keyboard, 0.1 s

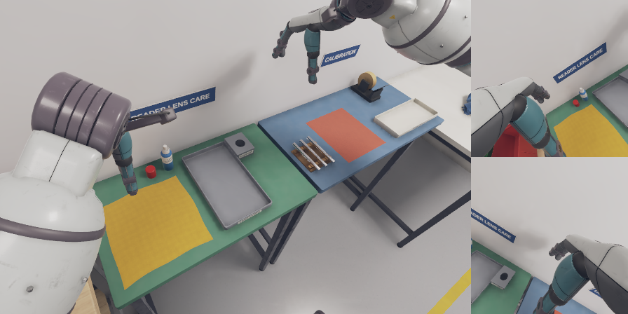R 198 383 672, 0 100 0, -53 0 85, 119, tips 21 -14 152, 34 130 154, 9 130 155. L -203 446 350, 0 100 0, 53 0 -85, 119, tips 21 14 152, 34 -130 154, 9 -130 154. Base. Camera 1586, 6 76 65, 100 -8 0

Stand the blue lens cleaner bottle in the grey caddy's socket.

B -1 -11 0.0
